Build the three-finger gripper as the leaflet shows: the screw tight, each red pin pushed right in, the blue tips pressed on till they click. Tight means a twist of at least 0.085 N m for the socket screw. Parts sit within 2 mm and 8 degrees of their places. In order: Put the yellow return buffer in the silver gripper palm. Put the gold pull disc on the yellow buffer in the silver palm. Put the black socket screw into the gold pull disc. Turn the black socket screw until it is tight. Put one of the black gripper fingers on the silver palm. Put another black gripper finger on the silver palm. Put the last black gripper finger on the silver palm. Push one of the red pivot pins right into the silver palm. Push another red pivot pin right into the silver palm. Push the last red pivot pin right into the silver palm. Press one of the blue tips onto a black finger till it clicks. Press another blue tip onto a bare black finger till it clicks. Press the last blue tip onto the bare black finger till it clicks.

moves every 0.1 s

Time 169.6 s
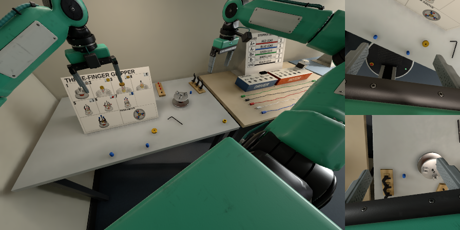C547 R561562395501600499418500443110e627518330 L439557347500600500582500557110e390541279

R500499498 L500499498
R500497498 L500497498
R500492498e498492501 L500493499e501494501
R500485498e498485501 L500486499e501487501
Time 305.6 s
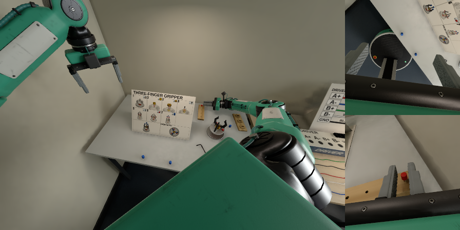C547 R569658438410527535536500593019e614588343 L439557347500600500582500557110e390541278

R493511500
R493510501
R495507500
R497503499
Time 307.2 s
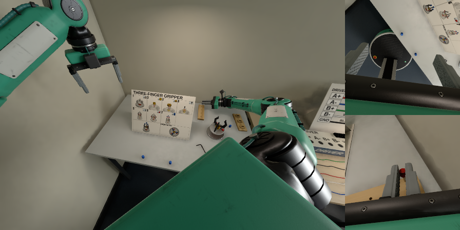C547 R566654437413534535538501593010e617583342 L439557347500600500582500557110e390541278

R500466470487502480500
R500475462485503476500
R500486461485503476500
R500494463486503477500
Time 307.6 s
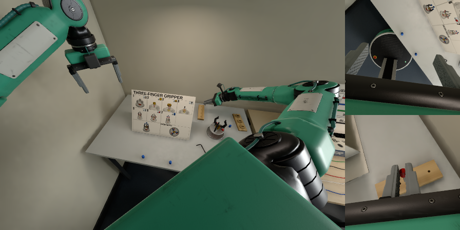C547 R567645423431567528543507590010e631559335 L439557347500600500582500558110e390541279

R500499466487504478500
R500502467487504478500
R500503465487505477500
R501505461486506474500
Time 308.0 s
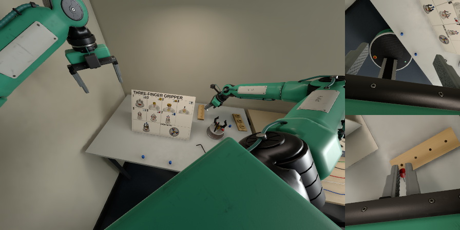C547 R567646411454587519550508586010e634552331 L439557347500600500582500557110e390541279

R501506458486507471500
R501506457486507470500
R501507456487508469500
R501509454488508470500
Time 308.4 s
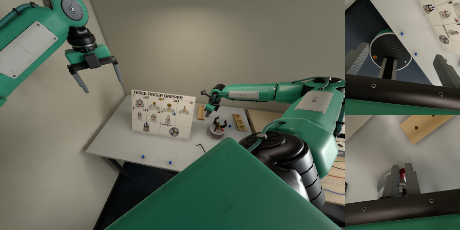C547 R567649391500600502561499579010e632555334 L439557347500600500582500557110e390541279

R501510454490507472500
R501511456492505477500
R501512463494504484500
R501512474496502492500
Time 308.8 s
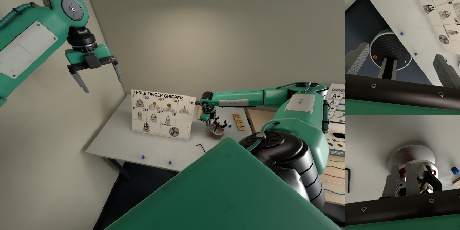C547 R568654375528596492565488575010e627563339 L439557347500600500582500557110e390541279

R501509485
R500504493
R500501496
hold
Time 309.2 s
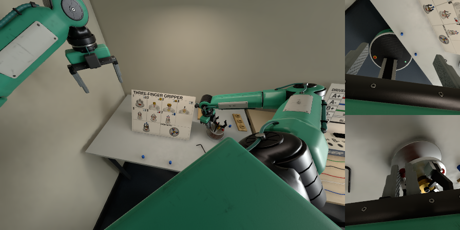C547 R568656373528595491565488575010e627564339 L439557347500600500582500557110e390541279

hold
hold
R503499498
R505498496500501500500
R504498496
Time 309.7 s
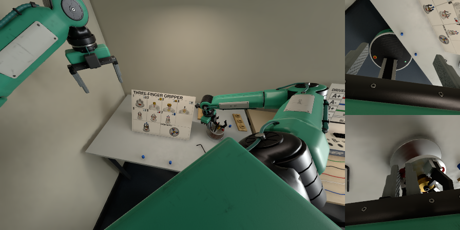C547 R569656372528595491565488575010e628563338 L439557347500600500582500557110e390541279

hold
R500499499
hold
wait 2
R501498498501500500500
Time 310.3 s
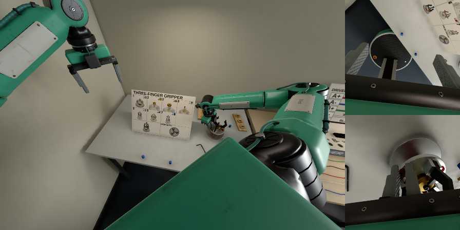C547 R570656372528595491565488575010e628563338 L439557347500600500582500558110e390541279

R502498497
R502498496
R502499496
R502499497
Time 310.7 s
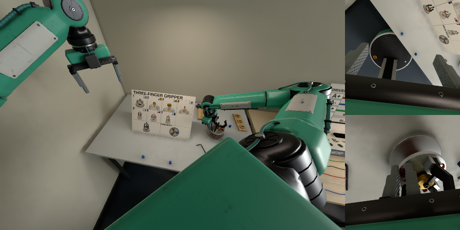C547 R570656372528596491565488575010e629562337 L439557347500600500582500557110e390541279

hold
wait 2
R501499498
hold
R503499496
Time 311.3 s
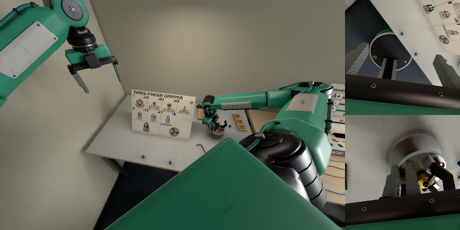C547 R571656371528596491565488575010e629561337 L439557347500600500582500557110e390541279

R504499495
R504499495
R503499496
R502499497
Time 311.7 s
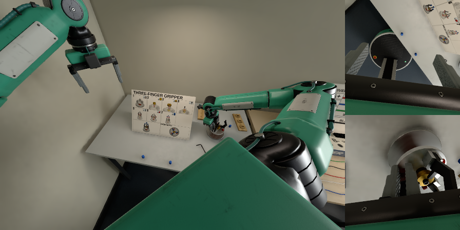C547 R573656370528596491565488575010e630560336 L439557347500600500582500557110e390541279

R502499497
R502500497
hold
R501500498
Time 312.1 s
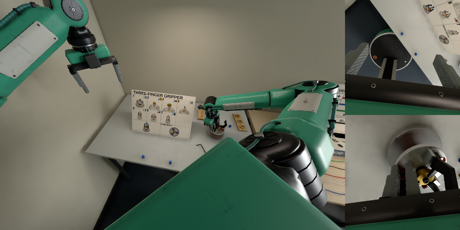C547 R573656369528596491565488575010e630559336 L439557347500600500582500557110e390541279

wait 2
R501500498500499500515
R501500498500499500507
R501500498500500500500
hold
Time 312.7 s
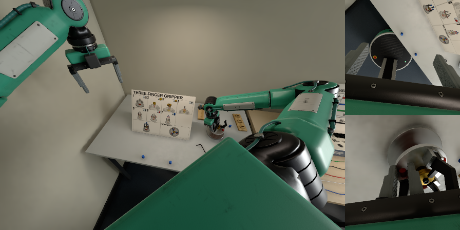C547 R573656369528596491565488575017e630559336 L439557347500600500582500557110e390541279

R500495499
R498489499
R494480504501505499500
R490471513502514499500
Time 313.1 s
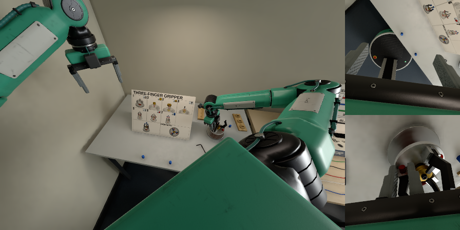C547 R573653369528596491565488575017e630558335 L439557347500600500582500557110e390541279

R490460521502519498500
R495449522502517496500
R508455527501506498500
R526475536500491505500
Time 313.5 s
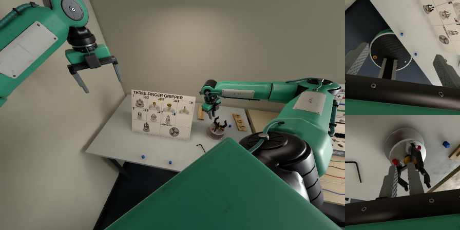C547 R571634380529595488579483558017e630558336 L439557347500600500582500558110e390541279

R542495539500480511500
R553505533501475514500
R559510519503474514500e520472471
R561513505504474513500e518470469
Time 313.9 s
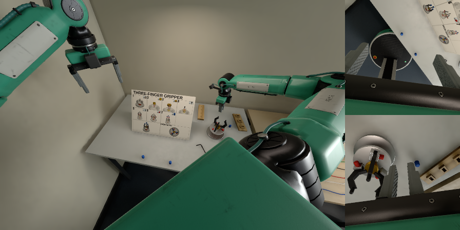C547 R591636393514599495559496580017e636547327 L439557347500600500582500557110e390541278

R556522494504479511500e514476473
R547537486503486507500
R533546484502493505500
R520548483500497503500
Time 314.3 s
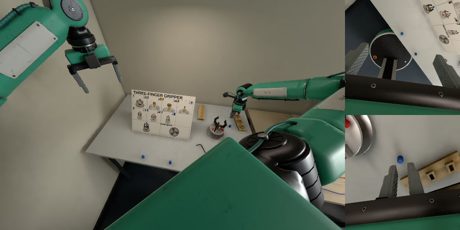C547 R610649390502600500541499591017e640541320 L438557347500600500582500558110e390541279

R510540486500499502500
R504527491
R501514495
R500505497500500500500
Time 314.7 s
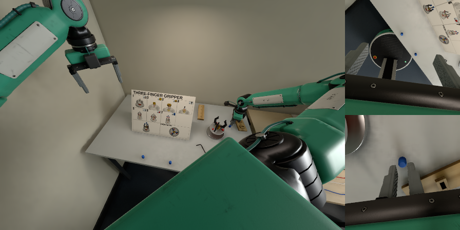C547 R613662386500600500540500592017e639543323 L439557347500600500582500557110e390541278

hold
R499499499
R499499499
hold
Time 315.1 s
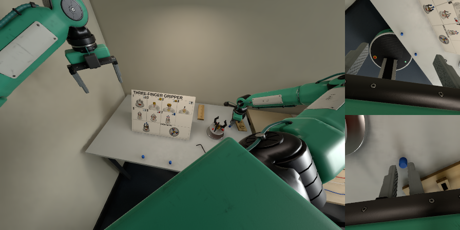C547 R613663386500600500540500592017e639544323 L439557347500600500582500558110e390541279

hold
R501505499500500500513
R502512499
R501517499
R501517499
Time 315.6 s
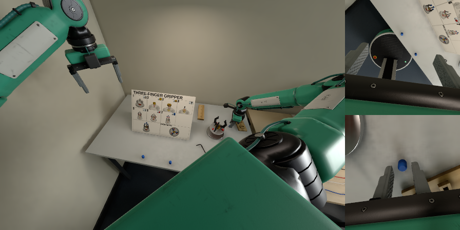C547 R614667386500600500540500592030e638546325 L439557347500600500582500557110e390541279

R500512498
R500506498
hold
hold
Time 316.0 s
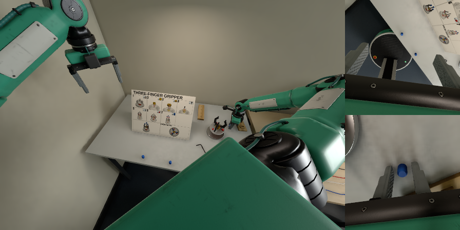C547 R614671386500600500540500592030e637548327 L439557347500600500582500557110e390541279

hold
R499499499500500500470
hold
hold
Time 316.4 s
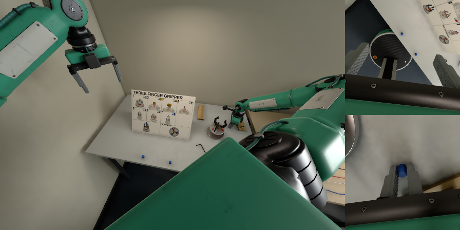C547 R614671386500600500540500592015e637548327 L439557347500600500582500557110e390541279

R500498499
hold
R500495499
R500491499
R500478498
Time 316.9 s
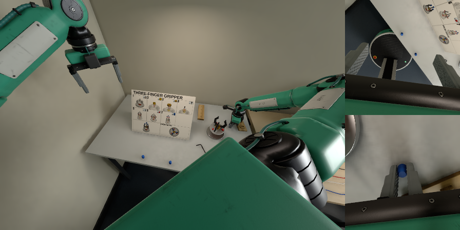C547 R614670386500600500540500592015e637547326 L439557347500600500582500557110e390541279

R499465497500501500500
R496453496500503500500
R491447493500504500500
R485446490500505500500e508480478
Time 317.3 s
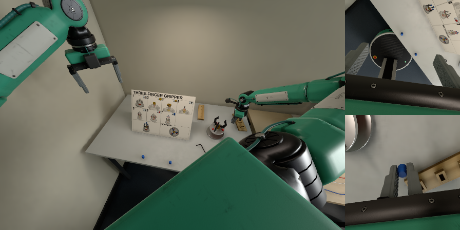C547 R612652385500600500543500590015e640538319 L439557347500600500582500557110e389541279

R478450486499505500500e508484478
R469457481499505500500
R463466476499505500500
R462476475500504500500
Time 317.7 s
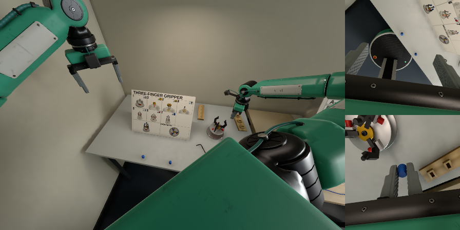C547 R601635378501600499549500587015e643531311 L439557347500600500582500557110e390541279

R465484478500503501500
R475493484
R485500490
R493503495
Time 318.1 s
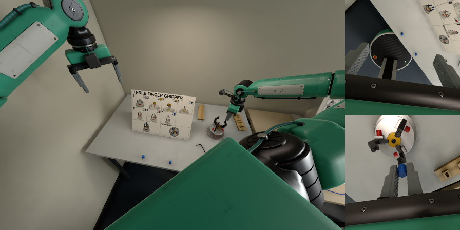C547 R590631372500600499552500586015e643530310 L439557347500600500582500557110e390541279

R498502497
hold
hold
hold
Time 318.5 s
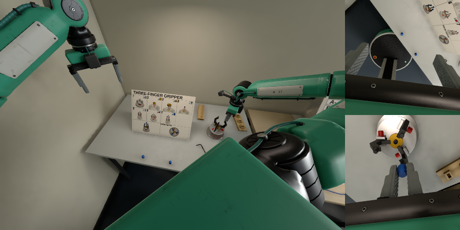C547 R589632371500600499552501586015e643530311 L439557347500600500582500557110e390541279

hold
R499502500
R499504499
R499504499
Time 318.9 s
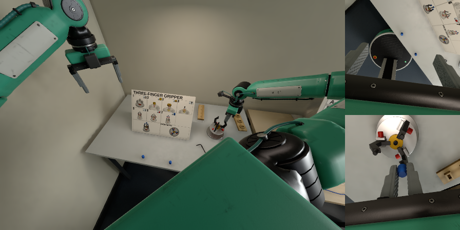C547 R589633371500600499552501586015e643531311 L439557347500600500582500558110e390541279

R500503499
R500502499
R500502498
R500501498
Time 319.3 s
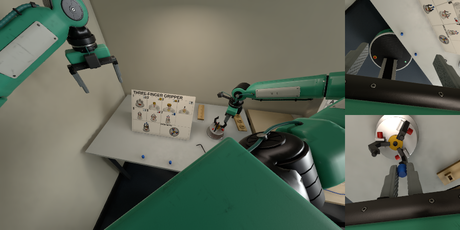C547 R589635371500600499552501586015e642531312 L439557347500600500582500557110e390541279

hold
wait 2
R500504499
R499507499
R499509499
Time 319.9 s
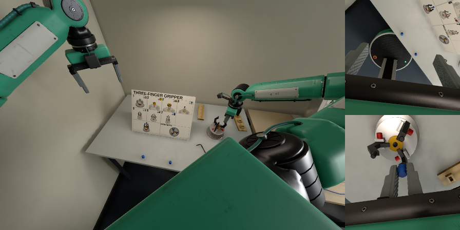C547 R589636371500600500552501586015e642532313 L439557347500600500582500557110e390541279

R500509499
R500509498
R500507498
hold
hold
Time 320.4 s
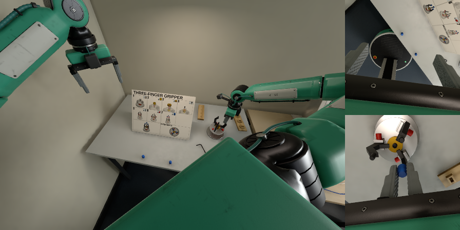C547 R589638372500600500552500586015e642532314 L439557348500600500582500558110e390541280

R500503498
R500500498
hold
hold
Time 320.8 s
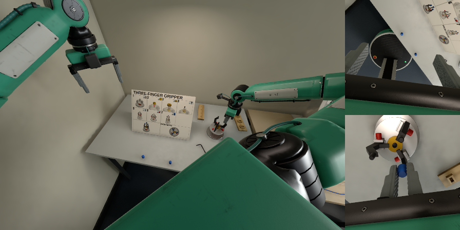C547 R589637371500600499552501586015e642532313 L439557348500600500582500557110e390541279

hold
hold
R500499499500500500515
hold
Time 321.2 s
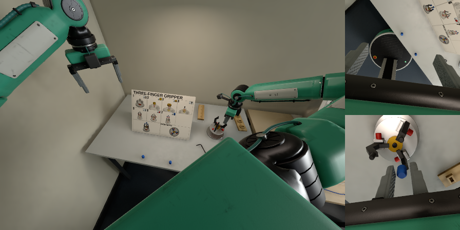C547 R589637371500600499552501586030e642532313 L439557347500600500582500557110e390541279

hold
R499499498
R499498498
R499489498
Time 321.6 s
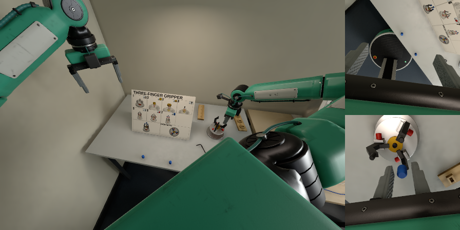C547 R589637371500600499552501586030e642532313 L439557347500600500582500557110e390541279

R498480497
R490474492e503498492
R479476486500499500500
R464488477
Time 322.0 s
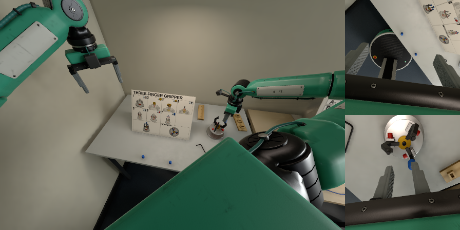C547 R585629369500600499551501586030e643531310 L439557347500600500582500557110e390541279

R453502471500498500500
R448513469500498500500
R448517469500498500500
R449519468500497500500
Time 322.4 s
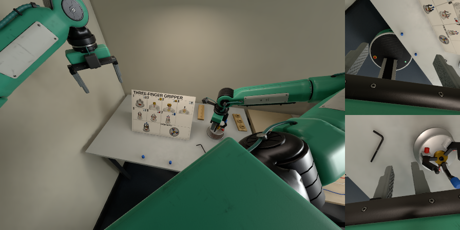C547 R562634355500600500549500587030e640538319 L439557347500600500582500558110e390541279

R450519468500497501500
R450519468500497501500
R449519469
R449520469500498500500
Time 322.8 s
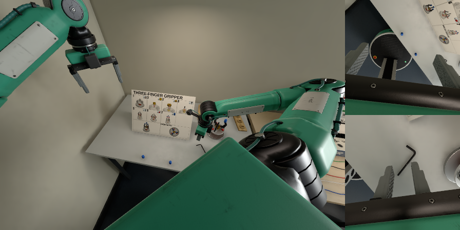C547 R542642342500600500545500589030e631556334 L439557347500600500582500557110e390541279

R449520469500497500500
R449520469500497500500e454557532
R449519468500497500500
R449519469
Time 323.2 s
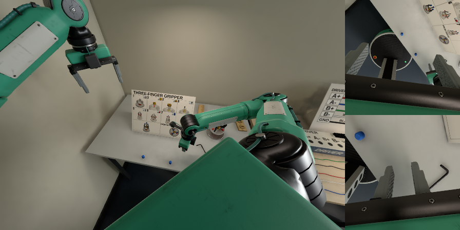C547 R521651330500600500541500591030e613581347 L439557347500600500582500557110e390541279

R451521469500498500500
R456521472
R463520476
R475517484
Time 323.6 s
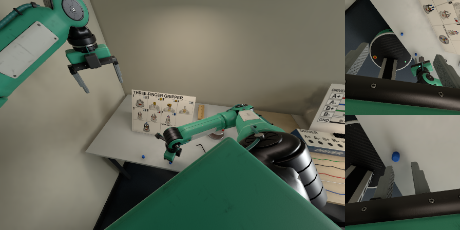C547 R504660319501600500540500592030e592601351 L439557347500600500582500557110e390541279

R487513491
R495507496
hold
R500500499
hold
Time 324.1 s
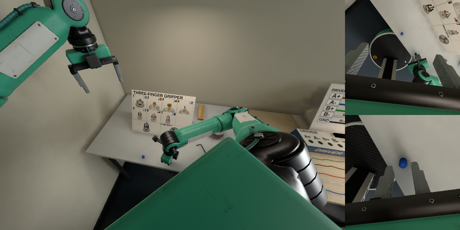C547 R502663318500600500540500592030e588604350 L439557347500600500582500557110e390541279

hold
hold
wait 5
R502502498
R503505497
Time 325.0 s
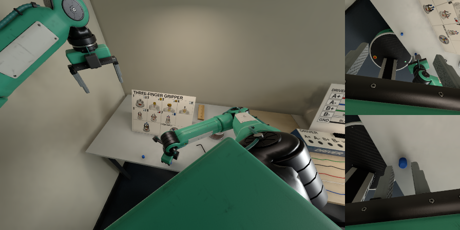C547 R502664318500600500540500592030e588604350 L439557347500600500582500557110e390541279

R503509498
R502512498500499500500
R501515498
R500515498
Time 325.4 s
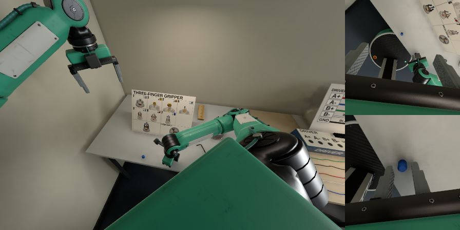C547 R503668318500600499539500592030e589606349 L439557347500600500582500557110e390541279

R500511499e498501500
R500506499
hold
R500500499
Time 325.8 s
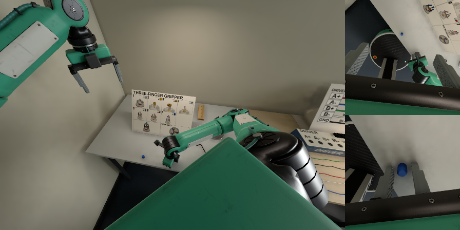C547 R503672318500600500539500592030e589606349 L439557347500600500582500557110e390541279

hold
hold
R499499499500500500470
hold
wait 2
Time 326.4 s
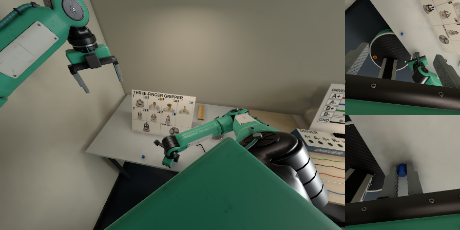C547 R503672318500600499539500592015e589606349 L439557347500600500582500557110e390541279

R500497498
R500495498
R506488503
R517480510500501500500
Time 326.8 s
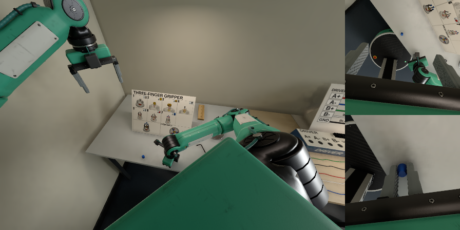C547 R503671318500600499539500592015e590605349 L439557347500600500582500557110e390541279

R529474517
R539472523500502500500
R545473527500502500500
R547474529500503499500
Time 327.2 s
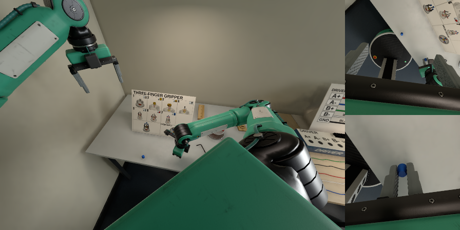C547 R518659328500600499541501591015e607589348 L439557347500600500582500557110e390541279

R547475530500503499500
R548475530500503499500
R548475529501503500500
R548475529501503500500
